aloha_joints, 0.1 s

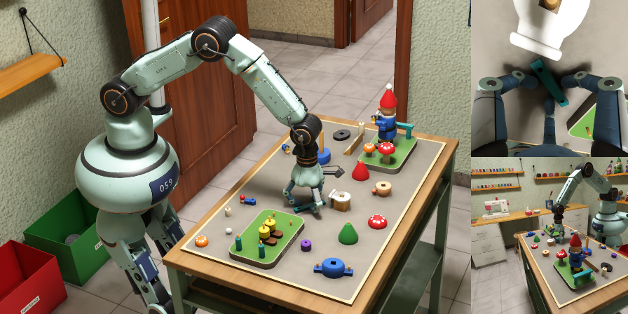R joints -7 47 89 -1 39 106, 548 69 14, 0 0 -100, -16 -99 0, 40, tips 0 -28 132, 25 14 133, -24 14 132. Torso joints 306. Base. Camera 1229 -1314 1126, -47 71 -52, 86 51 -9
[-0.119, 0.822, 1.547, -0.012, 0.679, 1.855, 0.28, 0.000, -0.028, 0.132, 0.025, 0.014, 0.133, -0.024, 0.014, 0.132, 0.306, 0.000, 0.000, 0.000]

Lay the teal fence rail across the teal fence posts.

[-0.120, 0.829, 1.546, -0.012, 0.671, 1.855, 0.29, 0.000, -0.028, 0.132, 0.024, 0.014, 0.133, -0.024, 0.015, 0.132, 0.306, 0.000, 0.000, 0.000]
